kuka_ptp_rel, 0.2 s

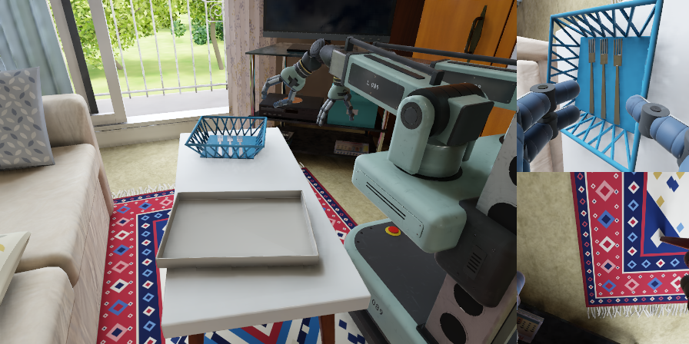R joints -19 88 233 -1 -88 -71, 668 30 486, 0 0 -100, 0 100 0, 126, tips 0 -75 146, 12 74 147, -12 74 147. L joints 5 95 57 -32 -65 69, 632 332 614, 44 53 -72, -21 -72 -66, 38, tips 0 28 146, 12 -27 147, -12 -27 147. Torso joints 238. Camera -463 733 991, 82 -26 -51, -31 -95 0

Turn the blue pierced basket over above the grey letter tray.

R: PTP_REL {A1 0.00, A2 -0.10, A3 0.1, A4 0.00, A5 0.10, A6 0.00}
L: PTP_REL {A1 -0.07, A2 -0.09, A3 -0.1, A4 -0.06, A5 0.04, A6 0.12}
L: GRIP(37.9)
SET_torso({t1 -18.2})
